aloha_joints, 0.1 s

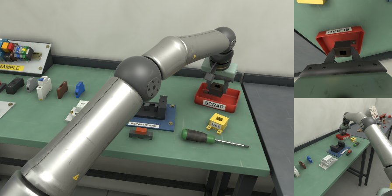R joints 34 55 -2 41 8 63 -17, 690 -423 66, 35 -13 -93, 34 94 0, 48. Torso joints 415. Camera -161 -262 535, 84 9 -54, 14 -99 4
[0.592, 0.960, -0.032, 0.715, 0.133, 1.098, -0.296, 0.43, 0.415]

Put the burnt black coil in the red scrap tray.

[0.596, 0.963, -0.029, 0.759, 0.135, 1.052, -0.306, 0.34, 0.415]
